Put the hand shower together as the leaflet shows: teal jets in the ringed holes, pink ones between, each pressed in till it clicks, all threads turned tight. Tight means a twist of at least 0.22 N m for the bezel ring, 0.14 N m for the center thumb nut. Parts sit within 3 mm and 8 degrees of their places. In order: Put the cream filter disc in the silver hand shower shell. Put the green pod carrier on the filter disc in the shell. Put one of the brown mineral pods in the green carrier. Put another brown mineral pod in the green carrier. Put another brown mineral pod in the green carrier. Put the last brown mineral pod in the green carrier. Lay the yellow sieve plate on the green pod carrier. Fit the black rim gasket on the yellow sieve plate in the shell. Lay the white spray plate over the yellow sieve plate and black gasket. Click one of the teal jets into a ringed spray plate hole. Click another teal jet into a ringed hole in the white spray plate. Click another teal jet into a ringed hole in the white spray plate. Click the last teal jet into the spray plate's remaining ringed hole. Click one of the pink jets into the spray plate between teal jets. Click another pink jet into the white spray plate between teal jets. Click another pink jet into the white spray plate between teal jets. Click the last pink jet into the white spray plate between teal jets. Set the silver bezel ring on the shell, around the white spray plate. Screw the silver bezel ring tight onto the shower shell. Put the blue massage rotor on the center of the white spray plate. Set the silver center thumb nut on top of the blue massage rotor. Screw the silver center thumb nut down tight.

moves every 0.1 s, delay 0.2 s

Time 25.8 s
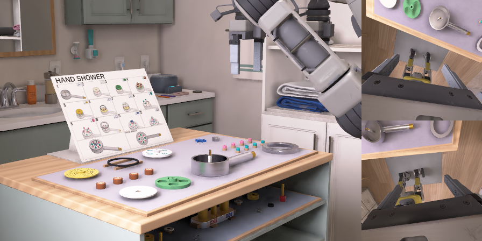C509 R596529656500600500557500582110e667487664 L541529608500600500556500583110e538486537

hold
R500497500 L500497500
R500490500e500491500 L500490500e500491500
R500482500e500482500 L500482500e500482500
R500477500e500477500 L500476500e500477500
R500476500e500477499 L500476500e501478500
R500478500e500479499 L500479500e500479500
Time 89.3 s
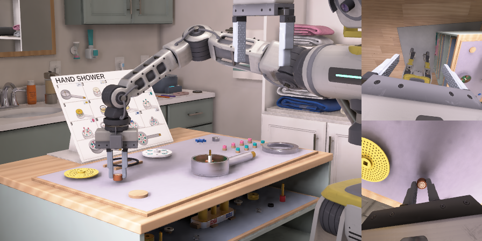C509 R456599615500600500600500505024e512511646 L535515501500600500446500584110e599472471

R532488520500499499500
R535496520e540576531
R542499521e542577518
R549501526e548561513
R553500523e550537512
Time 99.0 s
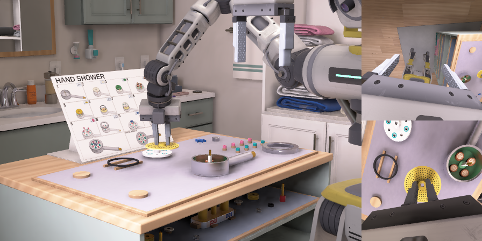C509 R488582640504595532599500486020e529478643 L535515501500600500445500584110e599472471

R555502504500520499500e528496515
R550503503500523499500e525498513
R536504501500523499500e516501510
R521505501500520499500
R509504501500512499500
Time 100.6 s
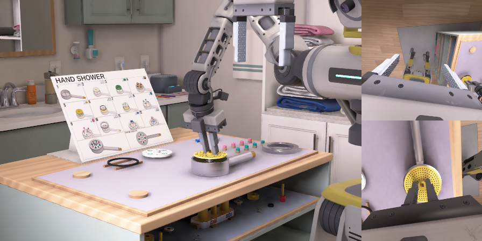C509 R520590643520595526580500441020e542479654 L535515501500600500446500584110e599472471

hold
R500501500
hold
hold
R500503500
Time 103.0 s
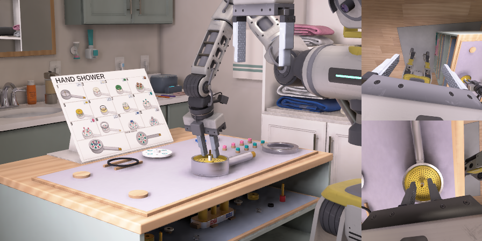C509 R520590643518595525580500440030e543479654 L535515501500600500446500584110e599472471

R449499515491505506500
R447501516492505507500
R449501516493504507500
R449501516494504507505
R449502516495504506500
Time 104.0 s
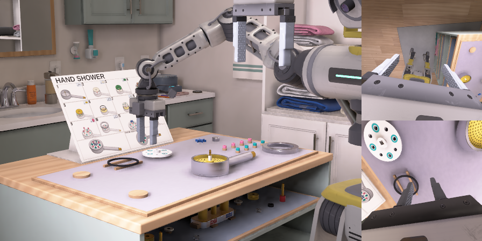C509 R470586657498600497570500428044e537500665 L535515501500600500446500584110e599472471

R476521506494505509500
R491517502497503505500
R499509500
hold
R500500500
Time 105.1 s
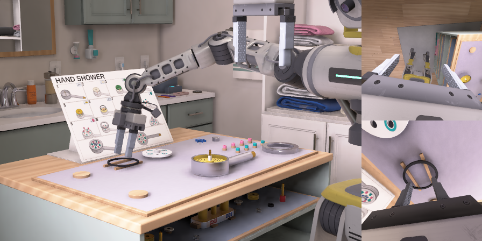C509 R454597662481597485562500422050e531516666 L535515501500600500446500584110e599472471

R500506500
R500502500500500501518
R499500500
hold
hold
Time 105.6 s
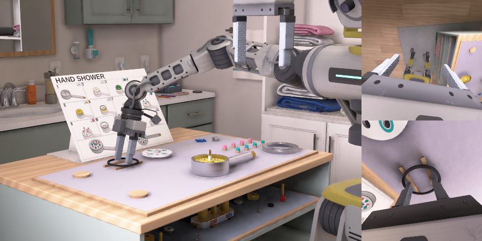C509 R454601662481597485562500422055e530518666 L535515501500600500446500584110e599472471

hold
hold
R500500499500500499490
R500500499500500499490
R500500500500500500497
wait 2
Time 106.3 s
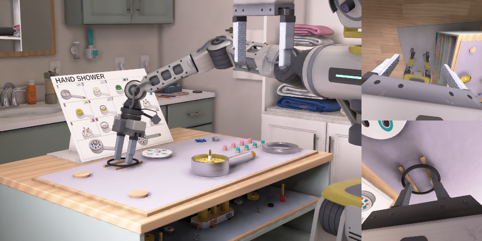C509 R454601662481597485563500422052e530519666 L535515501500600500446500584110e599472471

hold
R500495500
R500489500
R500481500
R500477499
R499484500499500501500
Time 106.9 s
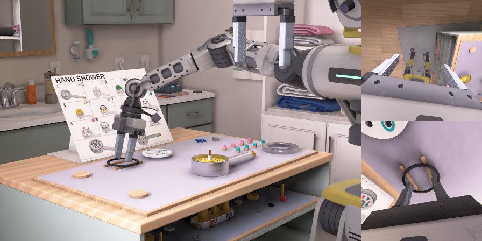C509 R454599662481597485563500422050e531517666 L535515501500600500446500584110e599472471

R499496500
R500506500
R500510500
R500508500
hold
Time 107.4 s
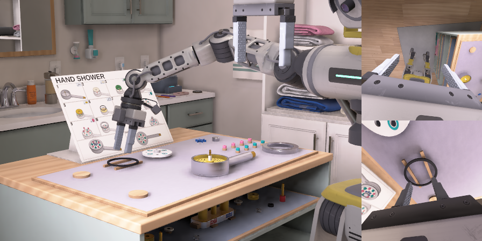C509 R454593662480597484562500422050e532514666 L535515501500600500446500584110e599472471

hold
hold
R500507500
R500513501500499501500
R500514501
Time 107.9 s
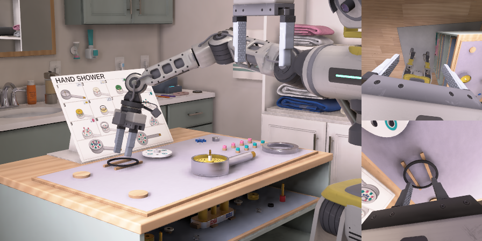C509 R454596662480597484562500422050e531515666 L535515501500600500446500584110e599472471

R501510500500500500500
R501506499
R500502500500500500518
R499500500
hold
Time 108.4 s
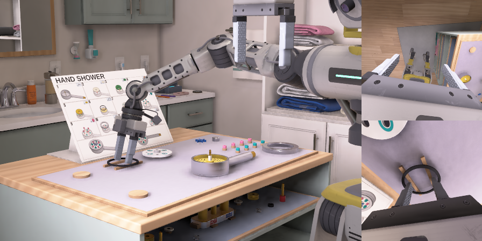C509 R454601662480597484563500422052e531518666 L535515501500600500446500584110e599472471

R499501500
hold
hold
R500501500500500500490
R500501500500500500490
hold
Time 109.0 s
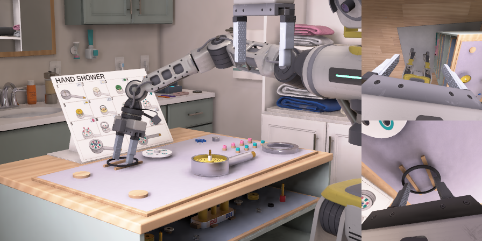C509 R454601662479596483563500422061e530518666 L535515501500600500446500584110e599472471

hold
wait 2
R500495500500500500497
R500489500
R500482500
R500480500
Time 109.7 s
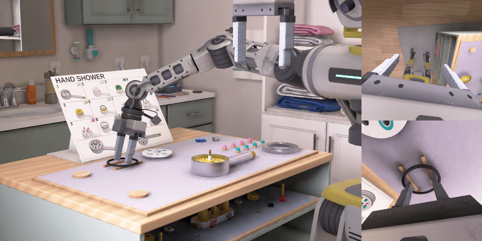C509 R454600662479596484563500422049e531518666 L535515501500600500446500584110e599472471

R500486500
hold
R500504500
R500508500
R500507500
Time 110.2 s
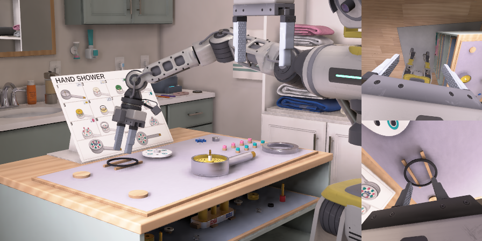C509 R454593662479596484563500422049e532514666 L535515501500600500446500584110e599472471

hold
hold
hold
R500506500
R500512501500501500500
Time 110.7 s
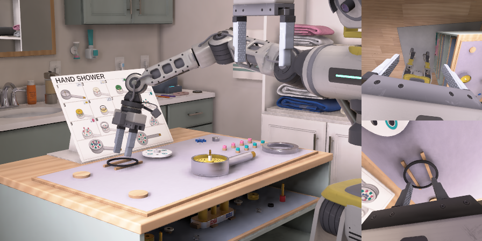C509 R454596662479596483563500422049e531515666 L535515501500600500446500584110e599472471

R500514501
R500511500
R500507500
R500502500501500500518
hold
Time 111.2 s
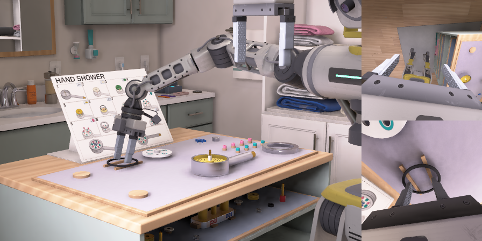C509 R454601662479596484563500422049e531518666 L535515501500600500446500584110e599472471

R499499499500500500500
hold
hold
hold
R500501500500500500490
R500501500500500500490
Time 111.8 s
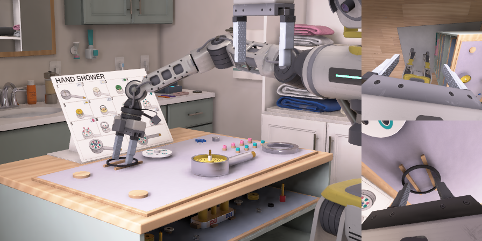C509 R453601662479597484562500422062e530518666 L535515501500600500446500584110e599472471

hold
hold
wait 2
R501500501500500499515
hold
R501500501500500500500
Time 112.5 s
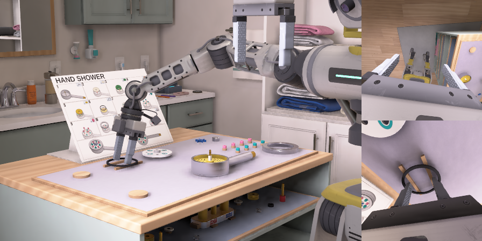C509 R453601662479597484562500422058e530518666 L535515501500600500446500584110e599472471

hold
hold
hold
R500494500500499500500
R502487499500498500500
R510476496500495500500
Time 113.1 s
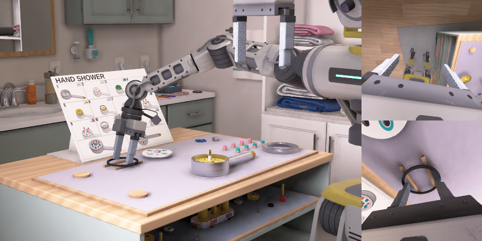C509 R454601662480597484563500422062e530518666 L535515501500600500446500584110e599472471

R521470493500493500500
R532471489500493500500
R541479487500493500500
R545486485500494500500
R547491485500495499500
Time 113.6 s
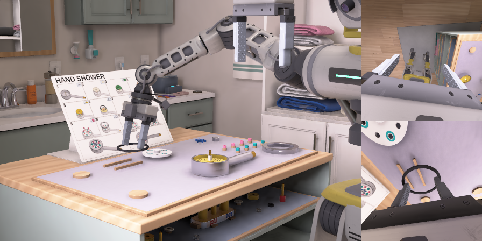C509 R464588658481597482570501429062e537504667 L535515501500600500446500584110e599472471

R549495485500495499500
R549497484499495500500
R548499484499495500500
R548500484500495499500
R548500485500495499500
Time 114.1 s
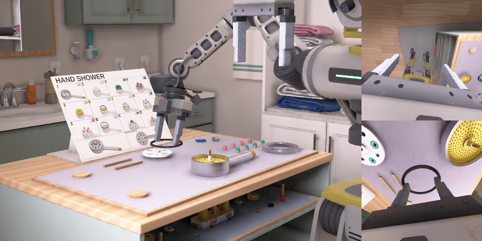C509 R490584651482596480577501436062e554487665 L535515501500600500446500584110e599472471

R548501485500495499500
R544506486499495499500
R538512488500494500500
R523514492500495500500
R510513497
